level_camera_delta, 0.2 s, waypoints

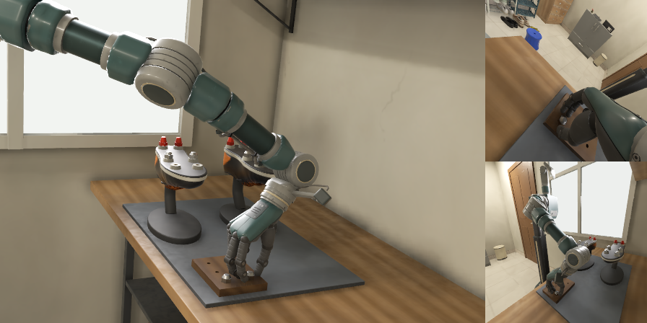R 63 494 1077, 1 100 1, -79 1 -61, 24, tips 15 27 124, 24 67 125, 6 66 125, -10 40 66, -22 39 60. Base. Camera 533, 2 25 97, 100 -10 0

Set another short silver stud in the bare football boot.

R500501500500500500493t500504500i499496500m500496500r500500500l500500500 B500500500
